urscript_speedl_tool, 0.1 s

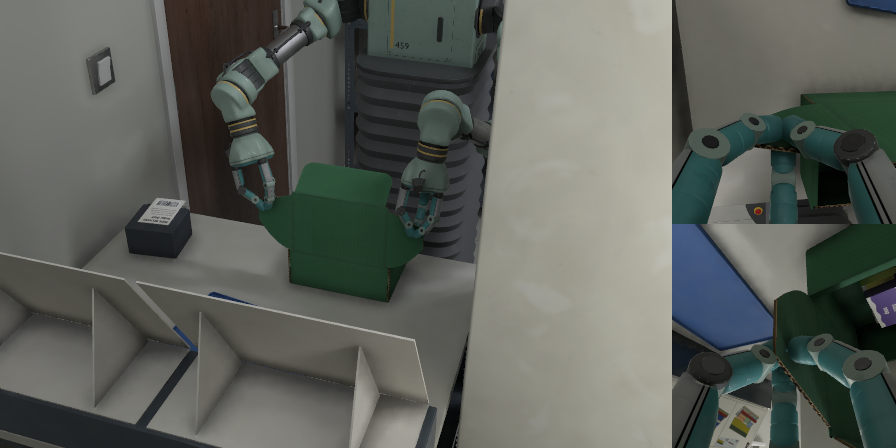R -157 854 1430, 25 89 -38, 96 -20 18, 0, tips 0 -6 146, 9 6 147, -6 4 146. L 151 854 1321, -19 95 -23, -96 -23 -17, 0, tips 0 5 147, 6 -4 146, -10 -6 146. Base. Camera 1051, 0 54 84, 100 1 0

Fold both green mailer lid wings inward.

speedl(in_tool([0.020, 0.011, -0.007, 0.03, -0.01, 0.27]), a=5) # right
rq_move(240) # right
set_thumb([0.000, 0.000, 0.000]) # right
set_index([0.000, 0.000, 0.000]) # right
set_middle([0.000, 0.000, 0.000]) # right
speedl(in_tool([-0.015, -0.010, -0.006, 0.04, -0.02, -0.32]), a=5) # left
rq_move(255) # left
set_thumb([0.000, 0.000, 0.000]) # left
set_index([0.000, 0.000, 0.000]) # left
set_middle([0.000, 0.000, 0.000]) # left
set_base([0.000, 0.000, 0.00])
